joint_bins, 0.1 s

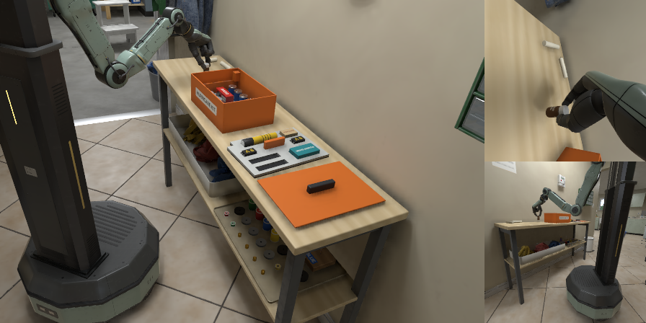R joints 23 16 110 -8 -83 -28, 606 -266 892, -4 -42 -91, 99 -10 1, 8, tips 20 37 149, 21 77 150, 8 52 77, -13 50 69. Torso joints 604. Base. Camera -908 -961 1471, 80 26 -55, 34 -94 6

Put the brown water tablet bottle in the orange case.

133 132 135 132 117 123 0 128 128 128 128 128 128 128 128 128 128 128 128 128 128 128 128
